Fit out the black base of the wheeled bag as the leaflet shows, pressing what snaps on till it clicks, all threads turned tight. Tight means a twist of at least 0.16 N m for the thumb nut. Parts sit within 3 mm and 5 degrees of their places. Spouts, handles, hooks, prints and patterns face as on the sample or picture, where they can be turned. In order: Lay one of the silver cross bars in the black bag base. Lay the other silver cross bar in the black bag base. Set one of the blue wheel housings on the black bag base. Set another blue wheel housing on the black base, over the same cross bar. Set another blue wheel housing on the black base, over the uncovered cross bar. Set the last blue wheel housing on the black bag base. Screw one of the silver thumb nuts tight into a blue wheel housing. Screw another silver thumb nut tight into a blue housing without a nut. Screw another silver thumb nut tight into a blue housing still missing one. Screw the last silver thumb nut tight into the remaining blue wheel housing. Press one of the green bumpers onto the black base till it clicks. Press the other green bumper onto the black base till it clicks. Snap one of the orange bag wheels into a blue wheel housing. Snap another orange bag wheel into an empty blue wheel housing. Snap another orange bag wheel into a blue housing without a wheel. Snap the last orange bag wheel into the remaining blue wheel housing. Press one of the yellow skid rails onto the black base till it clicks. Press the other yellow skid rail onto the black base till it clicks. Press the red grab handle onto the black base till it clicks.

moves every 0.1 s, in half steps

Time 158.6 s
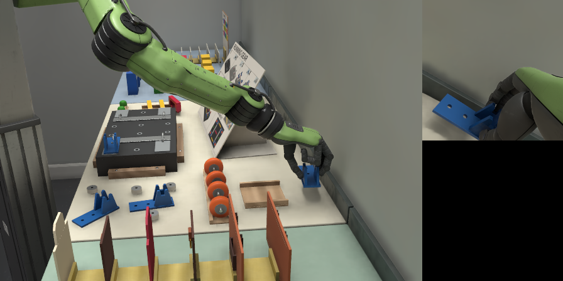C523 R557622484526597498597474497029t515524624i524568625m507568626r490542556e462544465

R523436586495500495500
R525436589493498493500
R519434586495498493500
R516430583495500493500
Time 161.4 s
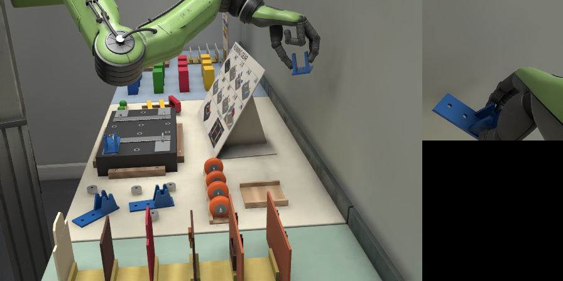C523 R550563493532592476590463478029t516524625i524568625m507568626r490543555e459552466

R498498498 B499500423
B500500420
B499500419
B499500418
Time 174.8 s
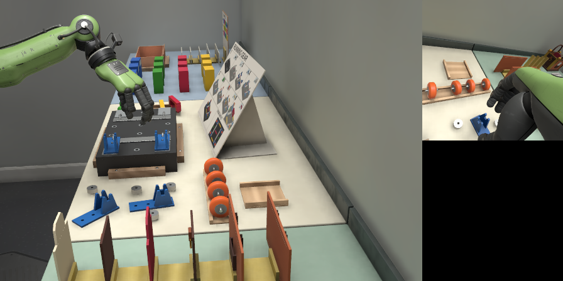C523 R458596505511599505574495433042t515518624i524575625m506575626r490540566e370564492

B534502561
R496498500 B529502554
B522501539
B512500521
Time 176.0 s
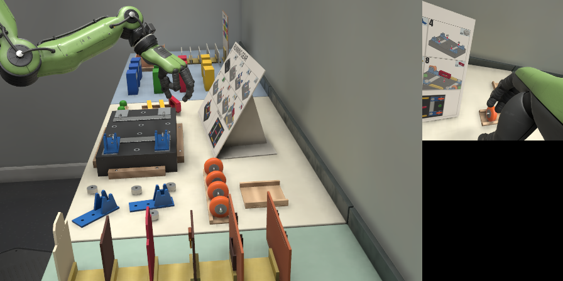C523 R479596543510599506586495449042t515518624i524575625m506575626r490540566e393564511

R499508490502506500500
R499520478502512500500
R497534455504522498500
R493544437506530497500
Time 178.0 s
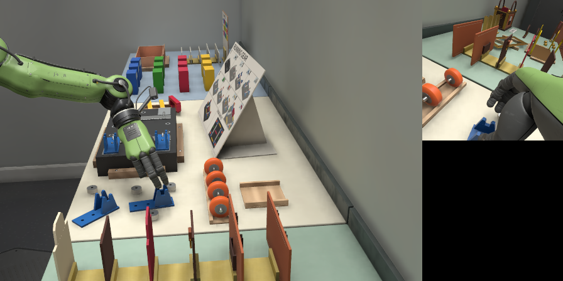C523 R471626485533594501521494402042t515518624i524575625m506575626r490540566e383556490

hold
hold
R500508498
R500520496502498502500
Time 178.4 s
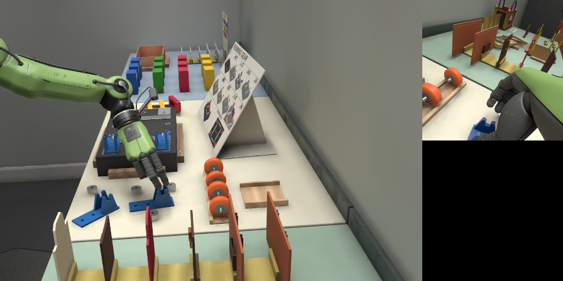C523 R471627485533594502521495402042t515518624i524575625m506575626r490540566e383556490

R500532498504498502500
R502536498506500503500
R500534500504500502500
R500526500504500502500
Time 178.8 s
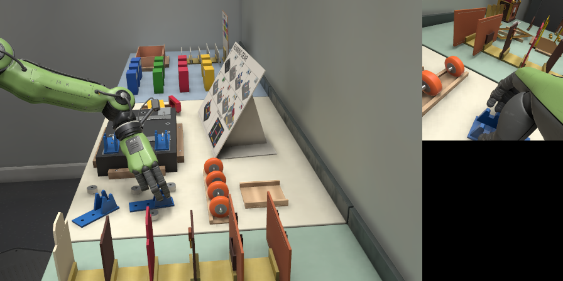C523 R471635485531595505522499402042t515518624i524575625m506575626r490540566e384559494

R500520500
R500514500502500500500
hold
R498502500
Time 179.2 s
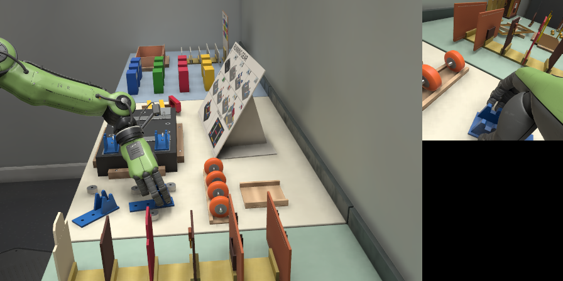C523 R471637485530595507521500402042t515518624i524575625m506575626r490540566e385560496

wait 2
Rt500504500i500497500m500495500
Rt500505500i500496500m500494500
Rt500505500i500496500m500494500
Rt500504500i500496500m500494500
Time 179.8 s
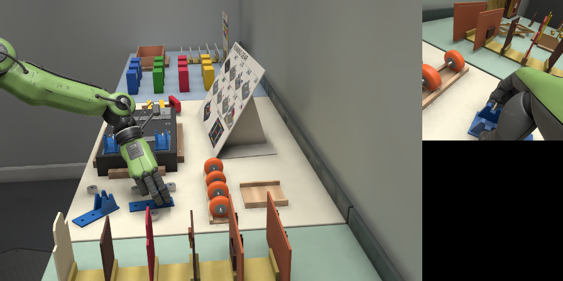C523 R471637485530595507521500402033t515523624i524572625m506570626r490540566e385560496

Rt500504500i500496500m500494500
Rt500499500i500496500m500499499
Ri500496500
Rt500502499i500501500m500498499
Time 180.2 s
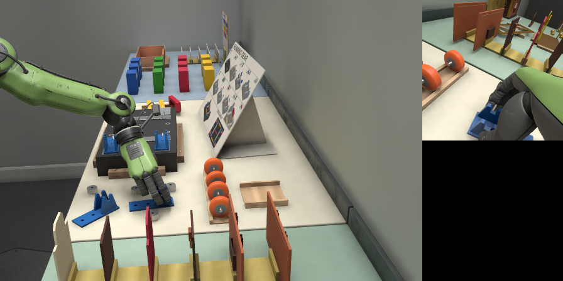C523 R471637485530595507521500402031t515522625i524568625m506568626r490540566e385560495

Rt500508499i500500499m500496499
Rt500512498i500498499m500494499r500500497
Rt500512497i499496499m500494498
Rt500511498m500493498r500500497
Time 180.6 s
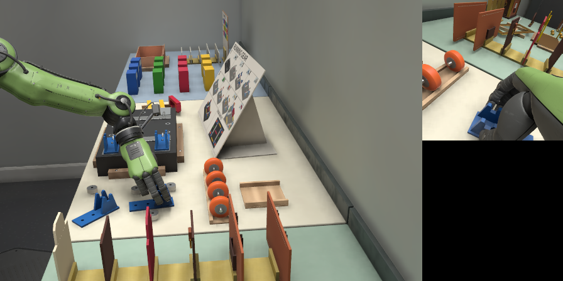C523 R471637485530595507521500402028t515524624i524568625m506567626r490540564e385560495

Rr500500497
hold
Rr500500497
R500498500
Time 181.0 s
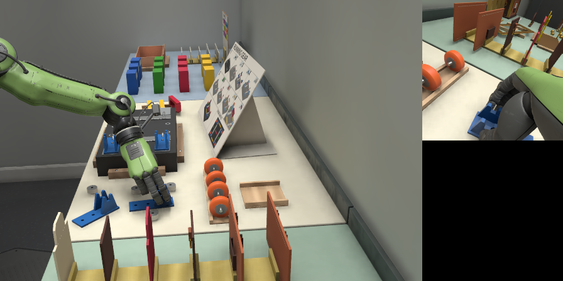C523 R471637485530595507521500402028t515524625i523568625m506567626r490540561e385560495

R502486500498500500500r500501497
R502468500496500498500
R503444508492500497500
R503426525490496497500r500501498
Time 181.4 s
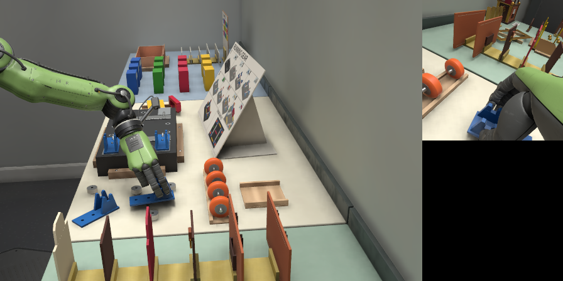C523 R472633485531595504521498402028t515524625i523568625m506567626r490541557e384558492

R508428553494490501500
R509442578497486506500
R509450592499482508500
R507452593501480508500
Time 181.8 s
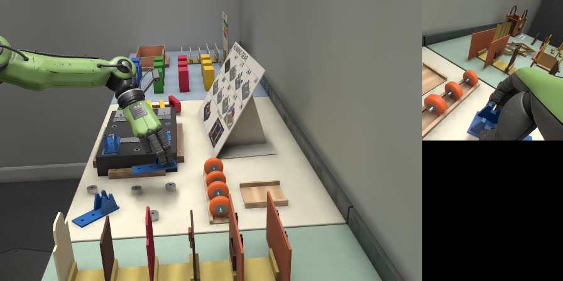C523 R473618497530595503529494404028t515524625i523568625m506567626r490542556e385557492

R505452595501478508500
R501450593501478510500
R501448593501476510500
R499446593501474508500
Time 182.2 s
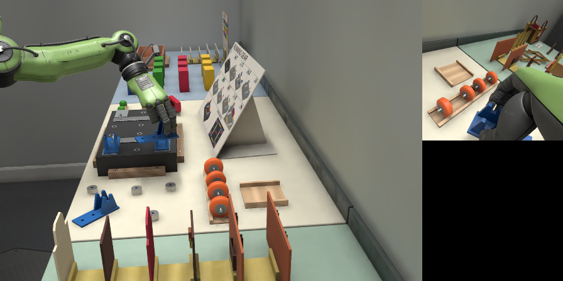C523 R473606519521597508546497412028t515524625i523568625m506567626r490542556e388560498

R495446590501474508500
R491446590503472508500
R489452593503468508500
R489462595503462506500
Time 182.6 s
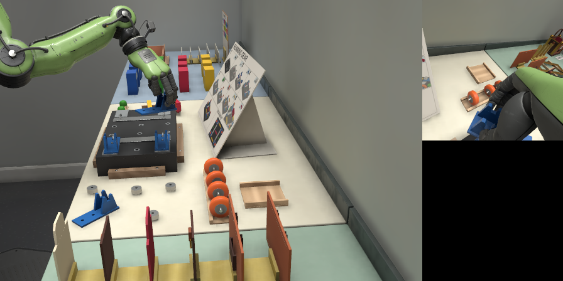C523 R472595539513598513564502423028t515524625i523568625m506567626r490542556e391563508

R490476600503458506500
R492490604505456505500
R495506606508456503500
R496522602506456503500
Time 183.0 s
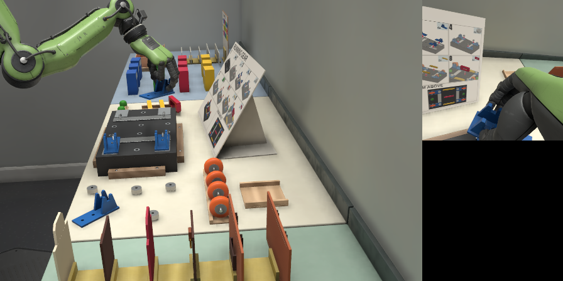C523 R470592557505598518583506444028t515524625i523568625m506567626r490542556e391568521

R494536598506458501500
R495544596508460499500t500510498i500496500m500492497r500501500
R493548596509464495500
R489546595509466495500
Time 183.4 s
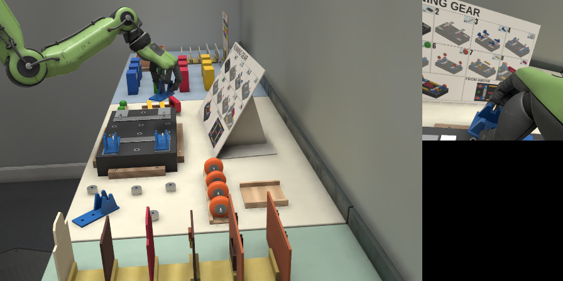C523 R468601581498597524597508476028t515524625i523568625m506567626r490543556e386573534

R483544595509466493500
R481542596509468491500
R479542590509470491500
R480540580507474491500
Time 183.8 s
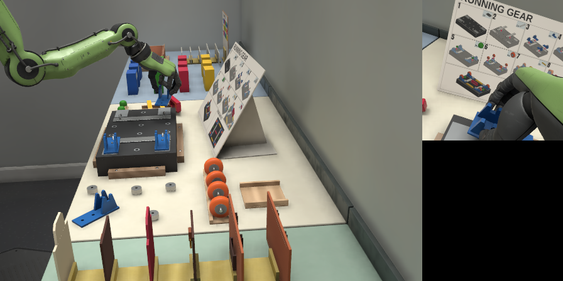C523 R465610601497596529600504500028t515524625i524568625m506567625r490543556e381575546

R486538551505484495500
R494532519
R498518502
R500506500
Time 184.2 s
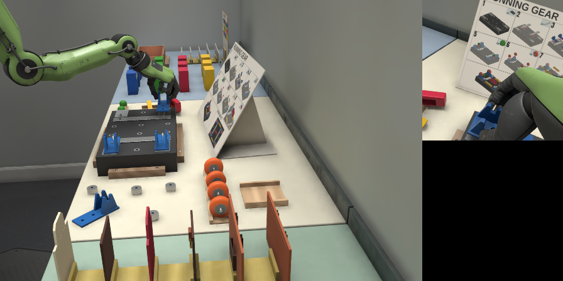C523 R463616608497595531600501507028t515524625i524568625m507567625r490543556e378575550

hold
hold
R498500500500498498500
R498502500
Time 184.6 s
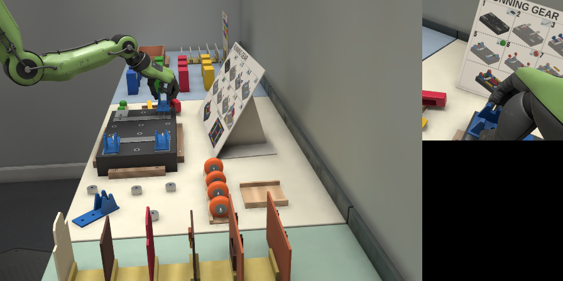C523 R463617608497595531600500507028t515524625i524568625m507567625r490543556e378575550

R498502500498498498500
R500502500498498498500
R500504500498498498500
R500506500
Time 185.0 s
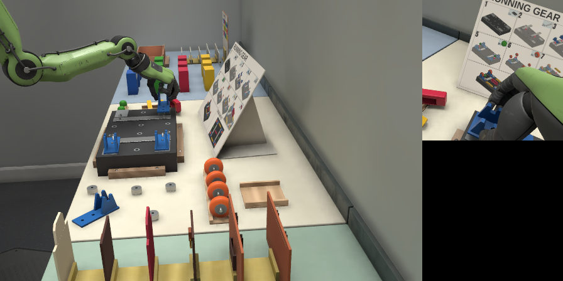C523 R463617608498595531600499509028t515524625i524568625m507567625r490543556e378576549

R500506500
R500508502500500500500
R498512502
R500516500
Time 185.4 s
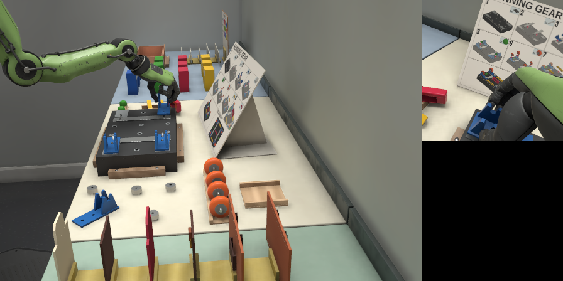C523 R463619608498595531600499509028t515524625i524568625m507567625r490543556e378576550

R500516500
R500512500
R500508500
hold
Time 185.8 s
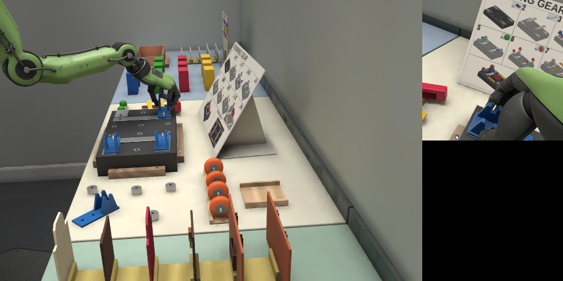C523 R463622608498595531600499509028t515524625i524568625m506567625r490543556e378576550

hold
Rt500505499i500498499m500496498
Rt500499500i500499500m500499500
Rt500499500i500502500m500502500
Rt500498500i500503500m500503500
Rt500497500i500504500m500504500
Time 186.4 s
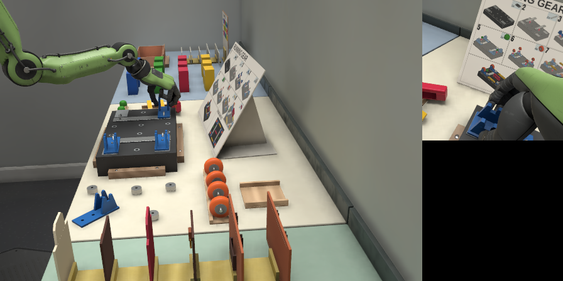C523 R463622608498595531600499509032t515522625i524569625m507569625r490543556e378576550

Rt500494500i500506500m500507500r500499502
Rt500497500r500498506
Rr500497507
Rr500498506
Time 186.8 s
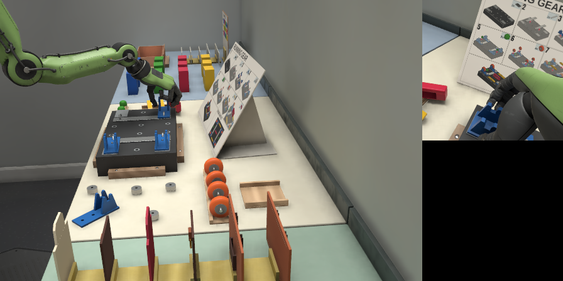C523 R463622608498595531600499509042t515518625i524575625m507575625r490541560e378576550

Rr500499504
Rr500500503
hold
hold
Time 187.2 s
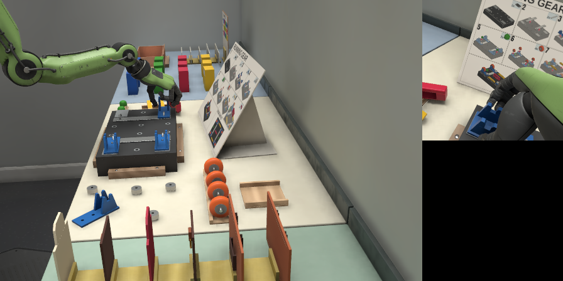C523 R463622608498595531600499509043t515518625i524575625m507576625r490540566e378576550

R500484500
R501466494
R500458464498510502500
R500458430498520504500
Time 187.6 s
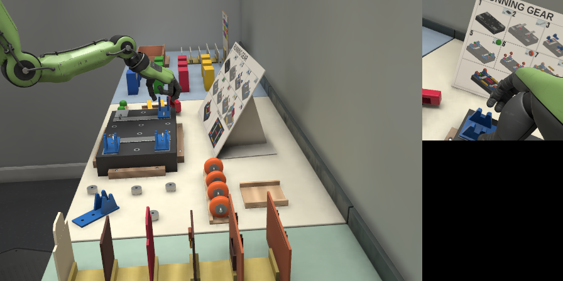C523 R463615603499595530600500505043t515518625i524575625m507576625r490540566e378576547

R499464405498526504500
R496472395498530504500
R493476392498532504500
R490472394498532502500
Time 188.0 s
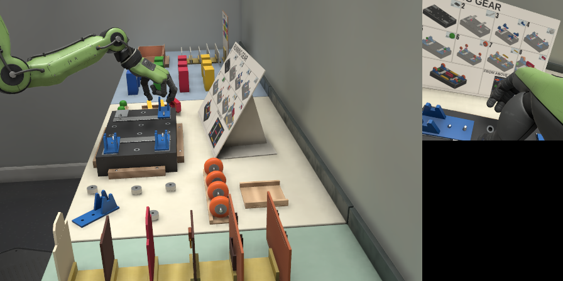C523 R462609581503596528598502482043t515518625i524575625m507576625r490540566e377576531

R486466398498532500500
R483464407496530498500
R484468430496522498500
R489478456498514498500
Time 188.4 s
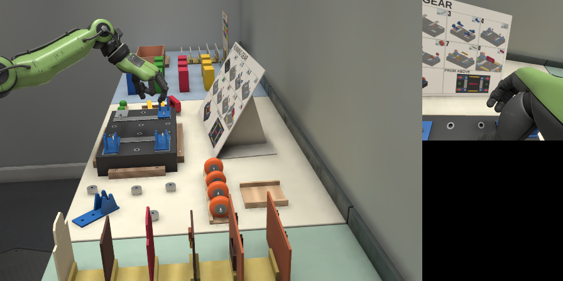C523 R459602563510596526593500464043t515518625i524575625m507576625r490540566e375572513

R496490481
R498498496
R500500500
hold
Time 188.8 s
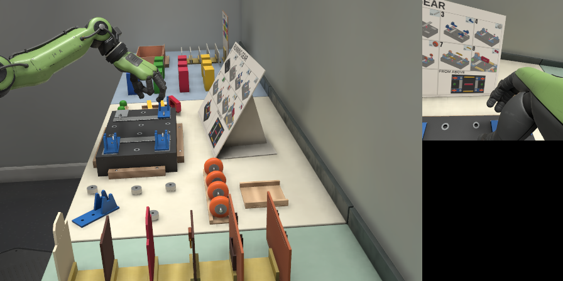C523 R459601562510596526593500462043t515518625i524575625m507576625r490540566e375571511

B500500498
B500500488
B500500471
R500500498500502500500 B500500456
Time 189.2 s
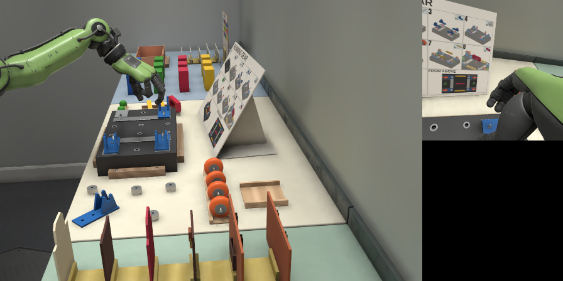C523 R458601554512596525590500457043t515518625i524575625m507576625r490540566e373571508

B500500450
B500500457
B500500474
hold
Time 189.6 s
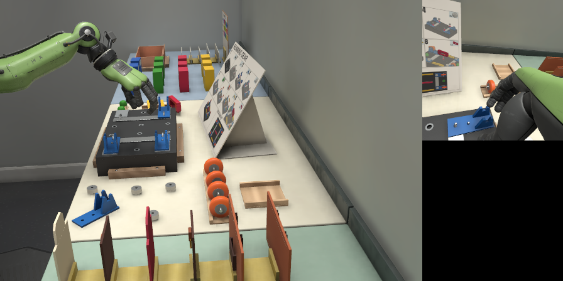C523 R456601538514596524585500448043t515518625i524575625m507576625r490540566e366571502

R500500504
hold
hold
R500498500
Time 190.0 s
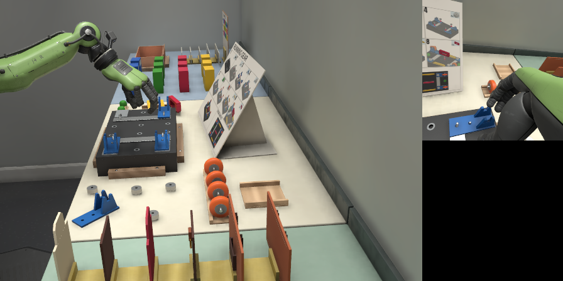C523 R456601539514596524585500448043t515518625i524575625m507576625r490540566e366571502

hold
hold
hold
hold
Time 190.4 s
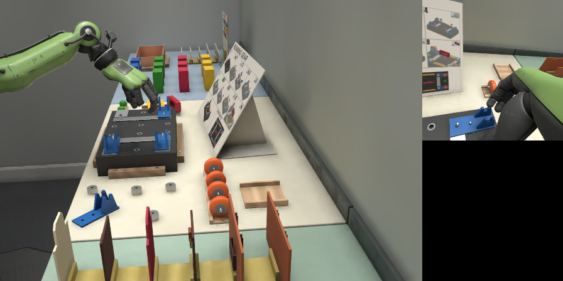C523 R456601539514596524585500448043t515518625i524575625m507576625r490540566e366571502

R498506488500502500500
R495516474500504498500
R490528450498508498500
R485538431498512498500
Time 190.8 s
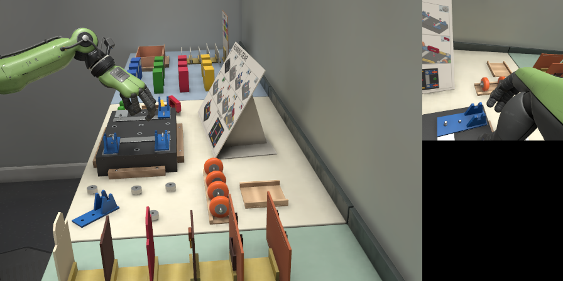C523 R455606532516596522583499444043t515518625i524575625m507576625r490540566e364569497

R481542417498512496500
R479542413498512496500
R476538409498510496500
R476534409498510496500
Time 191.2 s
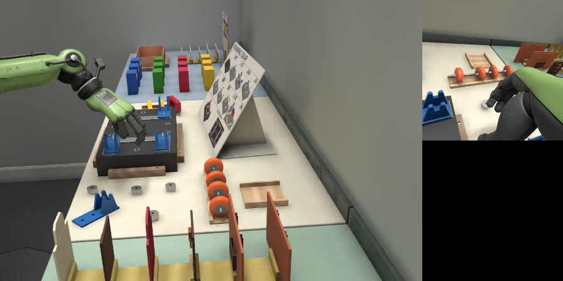C523 R451613515520596520579496438043t515518625i524575625m507576625r490540566e358561482

R472530407500508496500
R470526405502506498500
R468522405502506498500
R466518407504504500500
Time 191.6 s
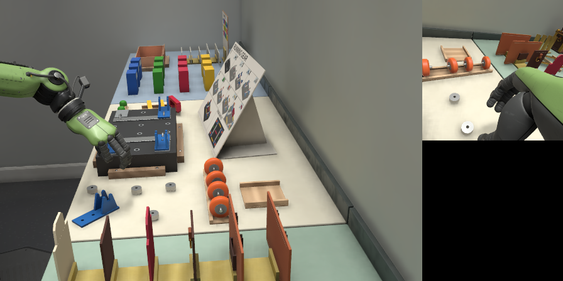C523 R444620493523595520575495434043t515518625i524575625m507576625r490540566e355547467

R467518411506502502500
R469520423506500504500
R480526453
R491528484
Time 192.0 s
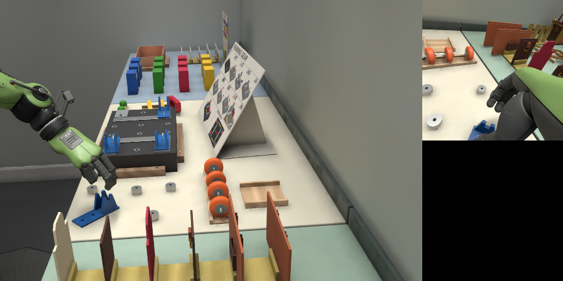C523 R439625479521595523575499434043t515518625i524575625m507576625r490540566e356535460

R498518500500502500500
hold
hold
R500510498
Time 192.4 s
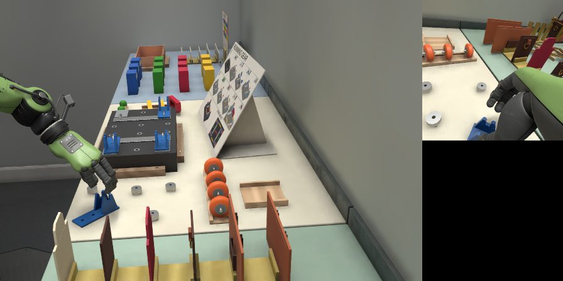C523 R439626479522595523575499433043t515518625i524575625m507576625r490540566e355538461

R500522498498500500500
R500530498
R500534500
R500534500500500500500
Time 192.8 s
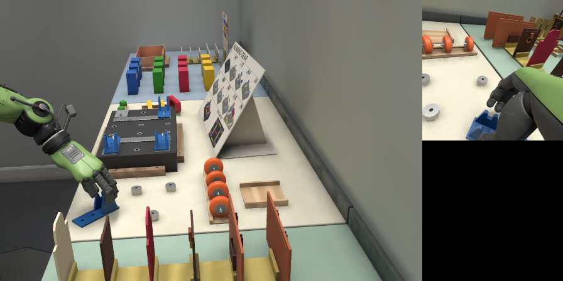C523 R439633479521595523575500433043t515518625i524575625m507576625r490540566e353544465

R500528500
R500520502500500500500
R500514502
R500508500
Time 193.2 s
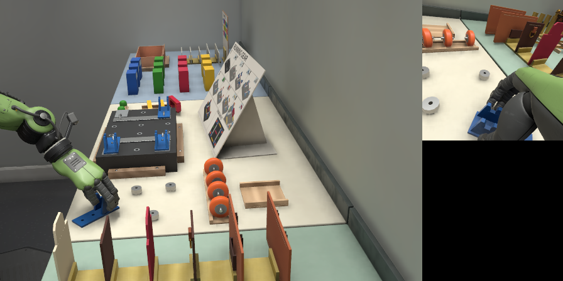C523 R439637479520595523575500433043t515518625i524575625m507576625r490540566e352549469

hold
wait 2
Rt500506500i500495500m500495500
hold
Rt500505500i500495500m500495500
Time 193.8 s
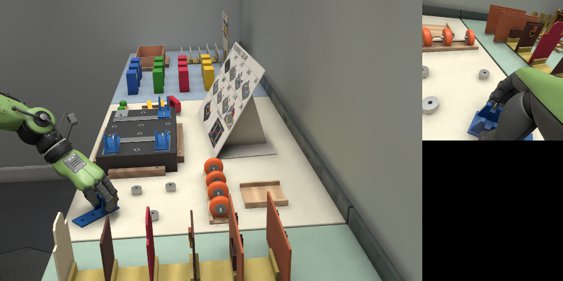C523 R439637479520595523575500433033t515523625i524571625m507571625r490540566e352549469

Rt500505500i500495500m500495500
Rt500505500i500495500m500495500
Rt500501500i500499500m500499500
Rt500506498i500498499m500498499r500500499
Rt500510497i499496499m499496498r500500497
Rt501511497i499495499
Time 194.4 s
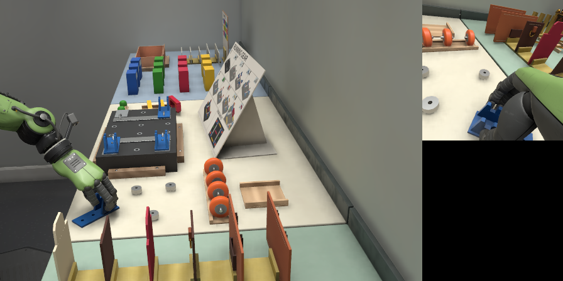C523 R439637479520595523575500433029t515525624i524569625m506569625r490540565e352549469

Rm500495498r500500497
Rr500500497
Rr500500497
Rr500500497
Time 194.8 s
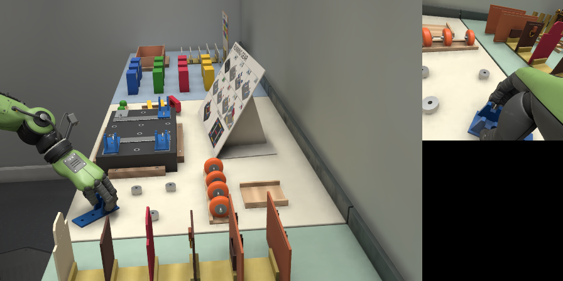C523 R439637479520595523575500433028t515525624i524569625m507568625r490540561e352549469

R500492500
R500480500r500501497
R510462510498500498500
R529448527496500496500
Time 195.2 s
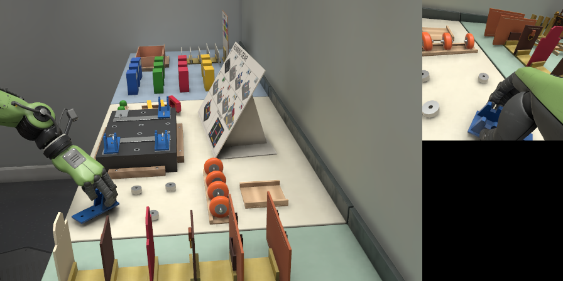C523 R440633480521595522575499433028t515525624i524569625m507568625r490541557e353546467

R546440546494500494500r500501499
R554436556494500492500
R554434558494500492500
R552432556494500492500r500501499
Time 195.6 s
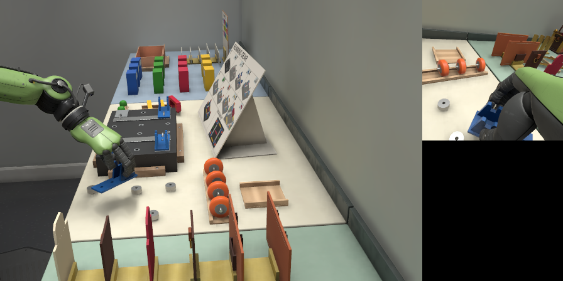C523 R451620490526595518574492433028t515525624i524569625m507568625r490542556e358547468

R548432554494500494500
R544430550494500494500
R534440541496502494500
R521456527
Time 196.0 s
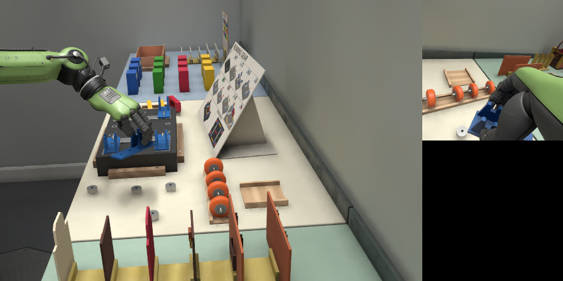C523 R460606500530594514573486433028t515525624i524569625m507568625r490543555e364551472

R511474516498500498500
hold
hold
hold
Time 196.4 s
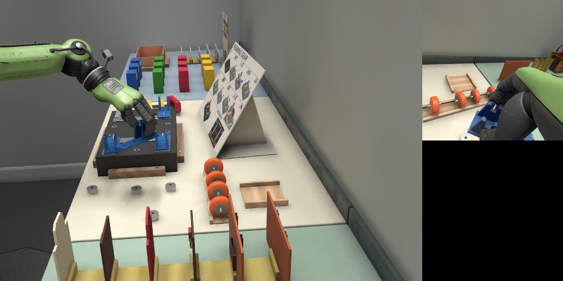C523 R461603502531594513573485433028t515525624i524569625m507568625r490543555e365551473

hold
B500500501
B496500507
B488500519
R500498502 B478499534
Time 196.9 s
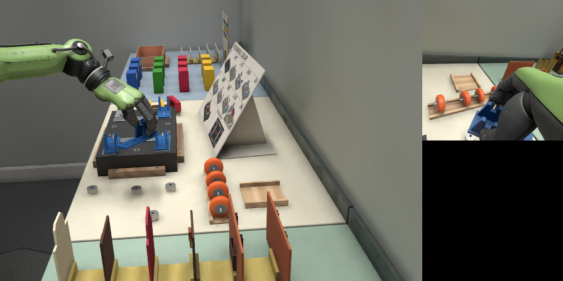C523 R461603505531594514575485435028t515525624i524569625m507568625r490543555e365551474

B470499546
R496496502 B464498555
B459498564
B455497571
